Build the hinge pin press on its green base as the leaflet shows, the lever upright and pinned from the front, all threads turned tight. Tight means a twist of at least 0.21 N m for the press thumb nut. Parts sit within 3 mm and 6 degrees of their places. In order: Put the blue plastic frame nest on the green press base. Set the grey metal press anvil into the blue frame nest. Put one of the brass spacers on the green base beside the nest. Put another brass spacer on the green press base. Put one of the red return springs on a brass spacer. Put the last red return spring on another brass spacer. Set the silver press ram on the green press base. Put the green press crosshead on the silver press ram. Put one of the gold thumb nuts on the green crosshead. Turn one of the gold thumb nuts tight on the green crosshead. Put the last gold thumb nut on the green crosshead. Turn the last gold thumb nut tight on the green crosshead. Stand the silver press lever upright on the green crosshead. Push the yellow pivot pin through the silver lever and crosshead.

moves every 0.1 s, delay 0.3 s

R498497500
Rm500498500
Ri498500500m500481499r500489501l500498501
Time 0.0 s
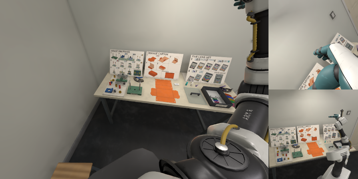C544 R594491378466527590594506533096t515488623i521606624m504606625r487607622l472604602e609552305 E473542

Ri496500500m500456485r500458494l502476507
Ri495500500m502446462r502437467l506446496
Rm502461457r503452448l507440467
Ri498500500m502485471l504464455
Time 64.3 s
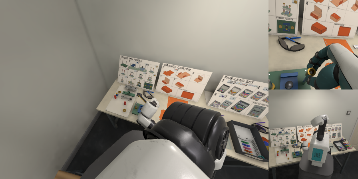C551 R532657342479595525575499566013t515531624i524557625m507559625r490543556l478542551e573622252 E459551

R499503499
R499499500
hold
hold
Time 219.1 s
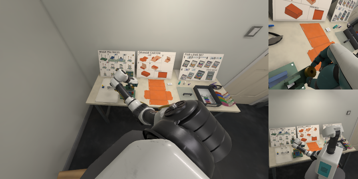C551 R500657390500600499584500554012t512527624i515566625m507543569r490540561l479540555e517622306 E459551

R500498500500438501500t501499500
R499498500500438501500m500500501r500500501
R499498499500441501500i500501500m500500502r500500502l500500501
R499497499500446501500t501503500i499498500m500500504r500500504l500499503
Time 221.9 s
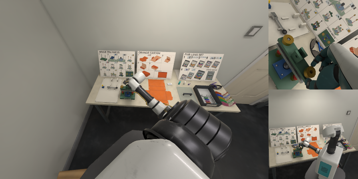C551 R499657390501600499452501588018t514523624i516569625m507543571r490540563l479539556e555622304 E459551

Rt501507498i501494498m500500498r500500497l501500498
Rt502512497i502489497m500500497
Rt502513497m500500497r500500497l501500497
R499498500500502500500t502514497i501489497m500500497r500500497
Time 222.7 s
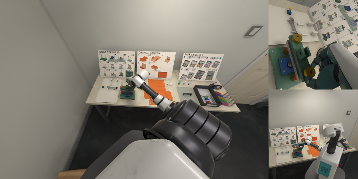C551 R499657390500600500436500577011t515527624i516563625m506543570r490540562l479539556e560619307 E459551

R499499499500561499500m500500497r500501498l500501498
R499499499501562499500
R499499499501562498500m500501498r500501498l500501498
R499499499500562498500t503513497
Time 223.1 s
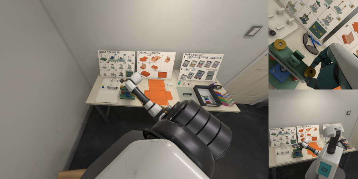C551 R499657390499600499496501600011t514528624i515564625m506543566r490540559l479540553e543627300 E459551

R499498499500546499500t502506499i501495499r500501500l501500500
Rt500499500i500501500m500499501r500500501l500499501
R499499500500489499500t501497500i500502500
R500499500500463500500t501496500i500503500
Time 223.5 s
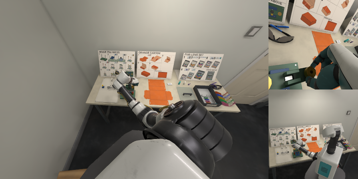C551 R500657390500600500575500566011t514528624i515564625m506544564r490541557l478541551e520624304 E459551

R501498499500447500500
R501498498500440500500
R500498499500438500500m500500501r500500501l501500501
R499498499500438501500m500500502r500500502
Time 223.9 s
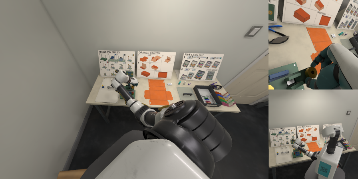C551 R500657390500600500571500570015t514525624i515566625m506543564r490541558l478540552e521624303 E459551

R499498499500440501500t501500500i500501500m500500505r500500503l500500502
R499498499500442501500i500502500m500500506r500500504
R498497499500453501500t501505500i500497500m500500507r500500506l500499506
R499497499500476501500
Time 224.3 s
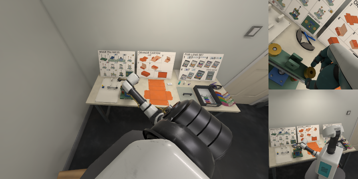C551 R499657391501600499492501600017t514523624i515568625m506543565r490541559l479540553e544627301 E459551

R499498499500502501500m500501503
R499499499500528501500i500499500m500501501
R499499499500545500500t501507498i501495498m500500498r500500498l501500499
R499499499500555500500t502512497i501490497m500500497r500500497l501500497
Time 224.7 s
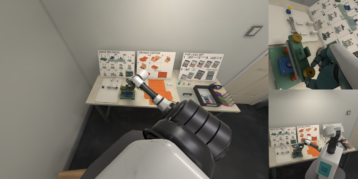C551 R499657390501600500435501576014t515526624i515567625m506543573r490540565l478539558e559619307 E459551

R499499499500560500500t502513497i501489497m500500497
R498498499500563499500t502514496i501489497m500500497r500500497l501500497
R498498499500563499500m500500497r499500497
R498498499500562499500t504514497m500500497l500500498
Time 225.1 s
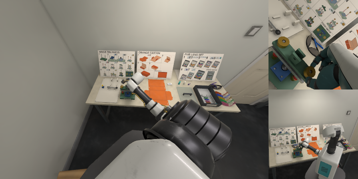C551 R499657390500600499485501599012t514527624i516565624m506543572r490541564l479539558e546626301 E459551

R498498499500556498500t503509498i501492498r500500499
R498497500500534498500t501503500i500498500m500500501r500500501l500500501
R499497500500506499500t500499500i500501500m500500502
R500498500500476500500t501497500i500502500r500500501
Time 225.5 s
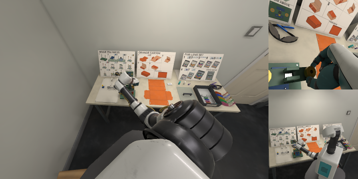C551 R500657390499600499567501574011t513528624i515565624m506544568r490540561l479539555e523625303 E459551

R501498499500454500500
R501498499500443500500
R500498499500439500500
R500498499500437501500i500499500
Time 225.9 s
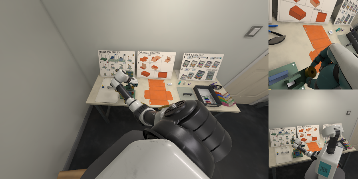C551 R500657390500600499577500564014t512526624i515567625m506544569r490540562l479539556e519623305 E459551

R499498499500438501500
R499498499500441501500i500500499m500500501r500500501
R498498499500446501500t502500500i500498500m500500505r500500504l500500504
R499498499500465501500t502503500m500500504
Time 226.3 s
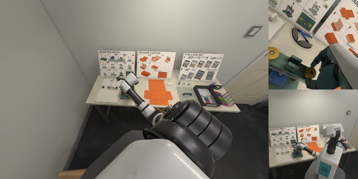C551 R499657391501600499503501600016t513525624i515567625m506544570r490540562l479539556e540627300 E459551

R499498500500488501500t502508499i500494499m500500501r500500501l500500501
R499499499500515501500t501513497i501489497m500500497r500500497l501500497
R499498499500538501500t502513497i502489497
R499498499500552500500t502514497i502489497m500500497r500500497l501501497
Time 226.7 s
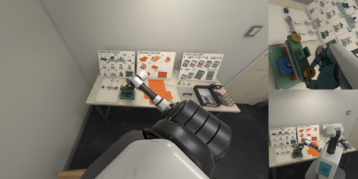C551 R499657390501600500437501577015t514525624i515566625m507543573r490540565l479539559e559620307 E459551

R499499499500559500500m500500497r500500497l500500498
R499499499500561499500m500500497l500500498
R499499499500563499500m500500497r500500497l500500498
R498499499500563499500
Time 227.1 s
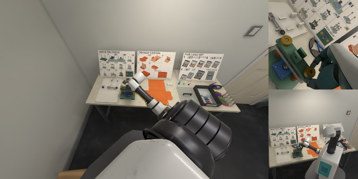C551 R499657390500600499475501597011t514528624i516564625m507543570r490540562l479539556e549625302 E459551

R498498499501563499500t504512497m500500498l500500498
R498498500501546498500t502506499i500495499m500500499l500500499
Rt500499500i501500500m500500501r500500501l500500501
R499498500500489500500t501497500i501502500
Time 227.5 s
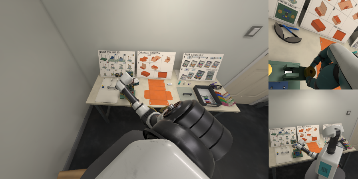C551 R500657390499600499559501581011t513528624i516564625m507544567r491540558l479540553e525626302 E459551

R500498500499463500500t502497500i501502500
R501498499499447500500i500502500
R501498498500441500500i499500500
R500498499501438501500
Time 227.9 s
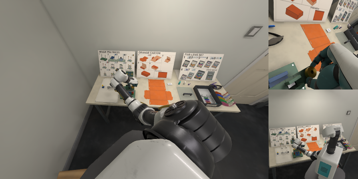C551 R499657390500600500582500558013t512526624i516566625m507544567r491540559l479540553e518622306 E459551

R499498499500438501500
R499498499500439501500t500499500i500501500m500500502r500500502l500500502
R499498500500443501500i500502500m500500504r500500503l501499502
R499497500500454501500t501501500i499501500m499500507r499500506l500500505
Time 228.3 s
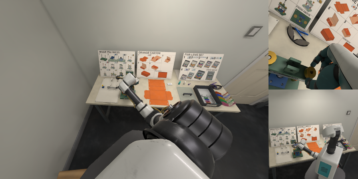C551 R499657390501600499515500599016t514524624i516567625m507544567r491540559l479540554e537627300 E459551

R499497499500476501500t502506499i500496499m499500504
Rt501502500i499500500m500500503l500500503
Rt501499501i500498501
Rt501500500i500501500
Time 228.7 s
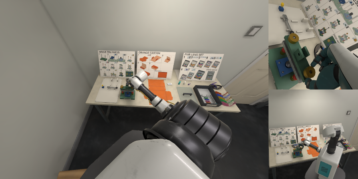C551 R499657390501600500440501580017t514524624i516568625m506543571r490540563l479539557e558620306 E459551

Rt501508499i501494499m500500499r500501499l500500499
Rt501514497i501489497m500500497r500500497l501500497
R499499500500501500500t501515497i501488497m500500497
R499499500500502500500m500500497r500500497l501501497
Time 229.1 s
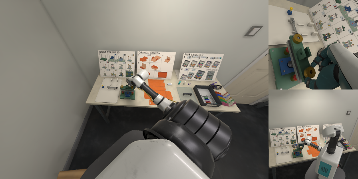C551 R499657390501600500435500576015t515525624i515567625m507543574r490540566l479539559e560619307 E459551

R499499500500517500500t501514496m500500497r500500497
R500499500500537500500m500500497l500500498
R499499499500552500500m500500497r500501497l500500498
R499499499500559499500
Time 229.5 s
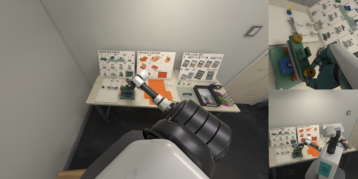C551 R499657390500600500436500577011t515528624i515564624m507543571r490540562l479539556e560619307 E459551

R499499500500562499500i502489497m500500497r500501497l500501498
R499499500501562499500
R499499499501563498500
R499499499500562498500i501490497m500500498r500501499l500501499
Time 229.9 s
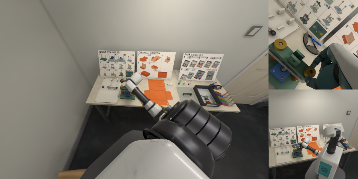C551 R499657390499600499496501600011t515528624i515564625m507543567r490541559l479540554e543627300 E459551

R499498499500546499500t501506499i500495499m500500499
Rt500499500i501500500m500500501r500500501l500500501
R500499499500489500500t501497500i500502500r500499501l500499501
R500499499500463500500t501497500i500503500
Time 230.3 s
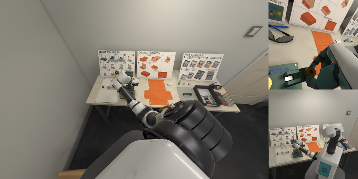C551 R500657390500600500576500566011t514528624i516564625m507543564r490541557l478541552e520624305 E459551

R500498499500447500500t501498500
R500498499500440500500i500501500
R500498499500438500500t501499500i500501500m500500502r500500502l501500501
R499498499500438500500
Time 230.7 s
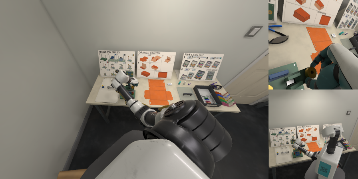C551 R500657390500600500571500570015t514525624i516566625m507543565r490541558l478540553e521624303 E459551

R499497499500439501500i500501500m500500504l500500503
R498498499500443501500i499502500m500500505r500500502l500500503
R498497499500454502500t500504500i499497500m499500506r500500506l501499505
R499497500500476502500l501499504
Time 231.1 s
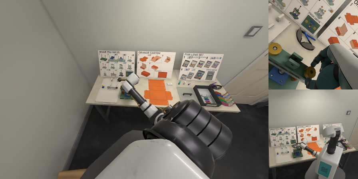C551 R499657390501600499492501600017t514524624i516568625m507543567r490541559l478540553e544627300 E459551

R499498499500502501500t500504500r500500504
R499499499500528500500t501502500i501499500r500500501
R499499499500546500500t501507499i501495499m500501499r500500498l500500499
R499499499500556500500t502512497i502490497m500500497r500500497l500500497
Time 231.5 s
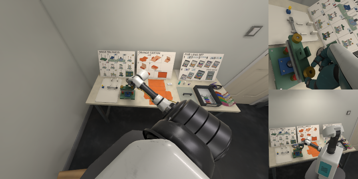C551 R499657390501600500435500576014t515526624i515567625m506543573r490540565l479539559e560619307 E459551

R499499499500560500500t502513497i501489497r500500497l501500497
R498498499500562499500t503514497i501488497m500500497r500500497
R498498499500563499500m500500497r500500497l501501498
R498498500501563499500m500500497r500500497l500500498
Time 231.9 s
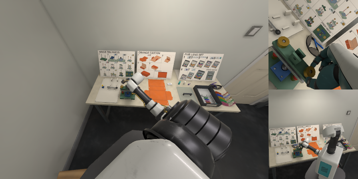C551 R499657390500600499485501599012t514527624i516565625m506543572r490540564l479539558e546626301 E459551

R498498500501557499500t503509498i501492498
R498498500500533498500t501503499i500498499m500500501r500500501l500500501
R498498500500506499500t501499500i500502500m500500502
R499498500500476500500t501497500i500503500
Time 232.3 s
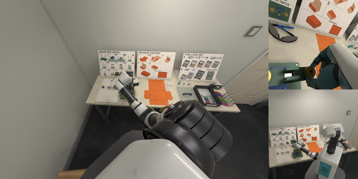C551 R500657390499600499568501574011t512528624i515564625m506543568r490540560l479540555e522625303 E459551

R500498500500454500500t502497500
R501498499500443500500
R501498499500439500500t501498500i500501500m500500501r500500501l500499501
R500498499500437501500t501499500i500501500m500500502r500500502l500500502
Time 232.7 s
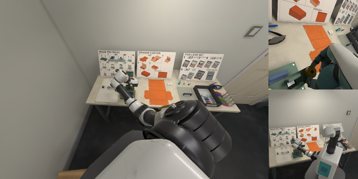C551 R499657390500600500577500564014t511526624i515567625m506543569r490540561l479540556e519623304 E459551

R499498499500439501500m500500502
R498497499500442501500t501500500i500501500m500500502r500500502l500500502
R498497499500446501500t502503500i500498500m500500503r500500503l500499502
R499497499500465501500t502504500i500496500
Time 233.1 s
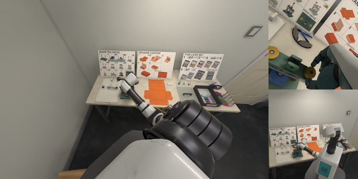C551 R500657390501600499503501600017t513524624i515569625m506543570r490540563l479539557e541627300 E459551

R499498500500489501500t501504500
R499499499500516501500t500501500i499500500
R499499499500538501500t500505499i500497499m500501499r500500499l500501499
R499499499500552500500t501509498i501493498m500500497r500500497l501500497
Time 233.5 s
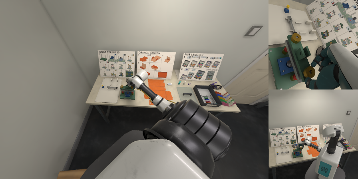C551 R499657390501600500436501577015t515525624i515568625m506543573r490540566l478539559e559620307 E459551

R499499499500558500500t502511497i501491497m500500497l501501497
R498499499500562500500t502511497i501491497m500500497r500500497
R499499500500563499500t503511497m500500497r500500497l501501498
R498498500500563498500t503512497i501490498m500500497l500500498
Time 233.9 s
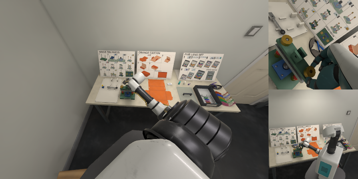C551 R499657390500600499475501597012t514527624i515565624m506543572r490540565l479539558e549625302 E459551

R498498499500562498500r500500498
R498498499501546499500t502506499i501496499
Rt500499500i500500499m500500502r500500501l500500501
R499498500500490499500t501498500i500501499m500500502
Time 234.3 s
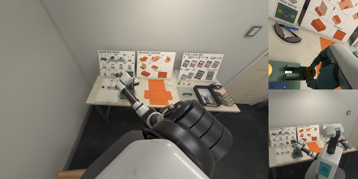C551 R500657390499600499559501581011t513528623i515564624m506543568r491540561l479540555e525626302 E459551

R500498500500463500500
R501498499500447500500
R501498498500440500500
R500497499500438500500
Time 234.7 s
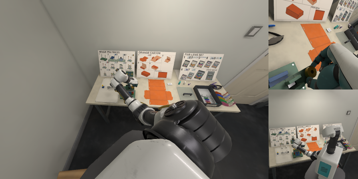C551 R499657390500600500582500558013t512527623i515566624m507543569r491540561l479540555e517622305 E459551

R500497500500438501500
R499498500500440501500
R499498499500443501500
R498498499500454501500t502499501i500501502m500500505r499500505l500499504
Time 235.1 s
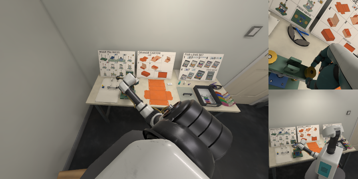C551 R499657390501600499514501599014t513525624i515566624m507543569r491540562l479540555e537627300 E459551

Rt502498501
R499498499i500499501
Rt501506499i500497499r500501500
Rt501512498i501491498m500500498r500500497l501501498
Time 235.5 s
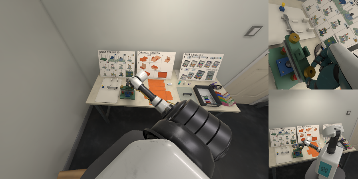C551 R499657390501600500439501579015t514525624i515566624m507543571r490540563l479539557e558620306 E459551

Rt500501500i500499500m499500500r501500500l501500500
Rt500505499i500496499m500500499r500499500
R500499500500502500500t500510497i501490497m500500497r500501498l500500498
R500499500500517500500t501513496i502487496r500500497
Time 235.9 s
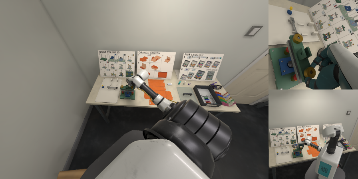C551 R499657390501600500435500576012t515527624i515564625m507543574r490541565l479539559e560619307 E459551

R500499500500537500500t501513497m500500497r500500497l501500497
R499499499500551500500t501513497m500500497r500500497l501501498
R499499499500559499500m500500497r500500497l501501498
R499499499500561499500m500500497r500500497l500500498
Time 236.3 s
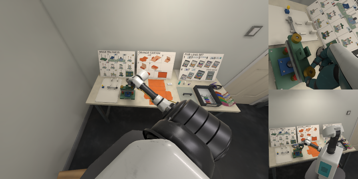C551 R499657390500600500443500582011t515527624i516563625m506543571r490541563l479539557e558621306 E459551

R499499499500562499500m500500497r500500497l500500498
R499499499500562499500
R499499499500562498500t503513497i501489497m500500498l500500498
R499498498500546498500t502506499i501495499m500500499l500500499
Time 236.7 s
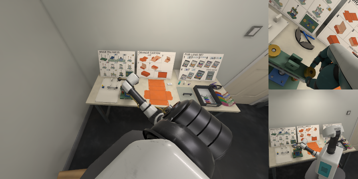C551 R499657390499600499518501598011t514527624i516563625m507543567r490540560l479540554e537627300 E459551

Rt501500500i501500500m500500501r500500501l500500501
R499499499500489500500t500497500i500502500
R500499499500462500500t501497500i500502500
R501498499500446500500
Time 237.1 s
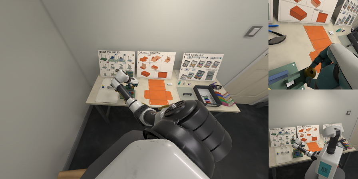C551 R500657390500600500584500554011t513527624i516564625m507543564r491540558l479540552e517622306 E459551

R500498499500440500500
R499498500500438501500
R499498500500438501500i499501500m500500502r500500502l500500502
R499497499500440501500i499503500m500500505r500500503
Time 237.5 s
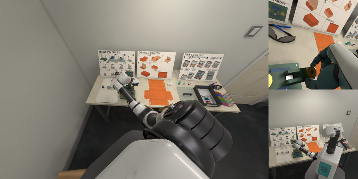C551 R500657390500600499555500583016t514524624i516566625m507543566r491540559l479540553e526626301 E459551

R499498499500443501500r500500503
R498497499500454501500t501505500i500497500m500500506r499500505l500499505
R499497499500475501500i500496500
R499498499500501501500r500500503
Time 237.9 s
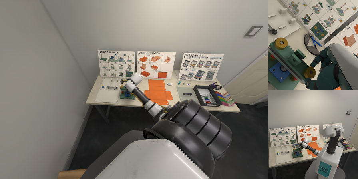C551 R499657390501600499471501596017t514524624i516568625m507543568r491540561l478540555e550625302 E459551

R499499499500528501500l501500500
R499499499500546501500t501508498i501494498m500500498r500501498l501501498
R499499499500556500500t502513497i502489497m500500497r500500497
R499499500500561499500t502512497m500500497r500500497l501500497
